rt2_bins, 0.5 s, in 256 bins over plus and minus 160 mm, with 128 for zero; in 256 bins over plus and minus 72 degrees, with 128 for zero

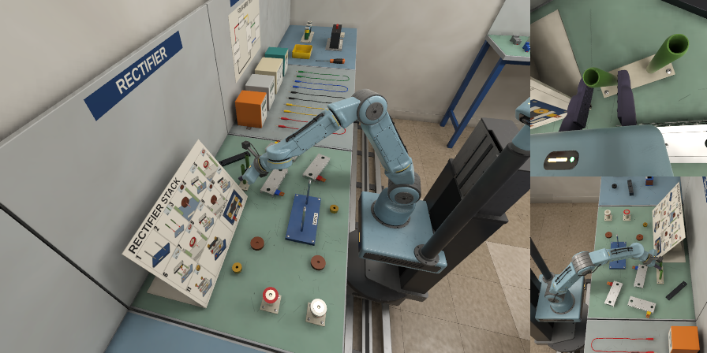R 681 123 948, 71 -14 -69, -19 -98 0, 32. Base. Camera 417 805 1684, 18 -66 -73, -97 -24 -3

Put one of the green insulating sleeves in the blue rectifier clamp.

0 133 130 126 128 128 128 142 128 128 128
